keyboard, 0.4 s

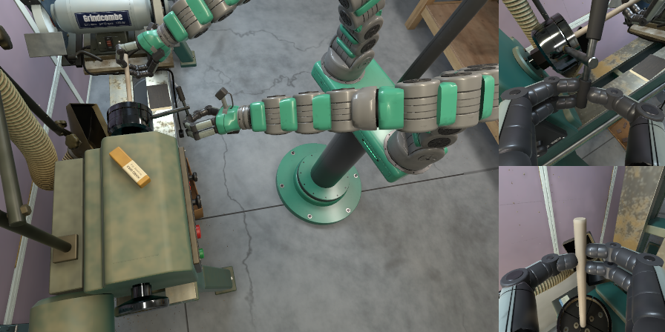R -274 711 615, -78 57 -27, 55 82 14, 7, tips 0 -13 129, 12 11 131, -12 10 130. L -88 706 451, -92 38 10, 26 39 89, 8, tips 0 14 129, 12 -10 130, -12 -12 130. Camera 897, 9 90 42, 99 -10 0

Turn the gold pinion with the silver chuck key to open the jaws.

R> x7 L> a1 f4 w10 i15 q5 j3 x8
